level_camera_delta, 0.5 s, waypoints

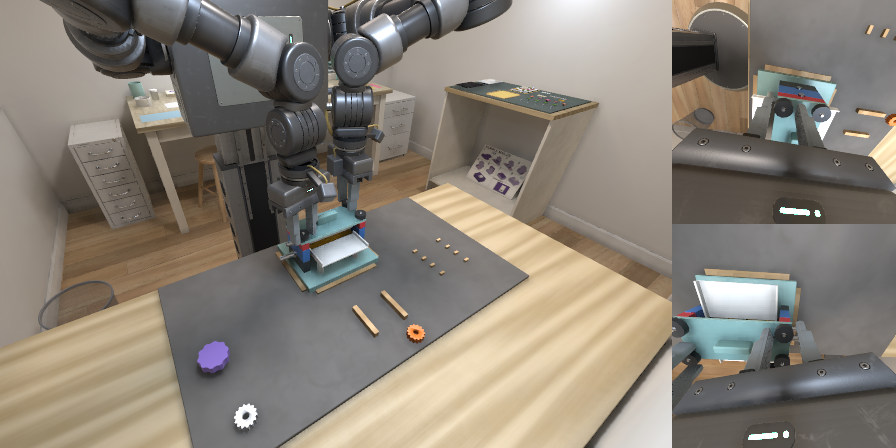R -59 374 474, 0 100 0, -66 0 -75, 33. L 31 372 593, 0 100 0, 49 0 -87, 33. Base. Camera 497, 1 59 80, 100 -1 0

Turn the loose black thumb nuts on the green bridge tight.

R500499501500453500467 L500500500500453499467 B500500501
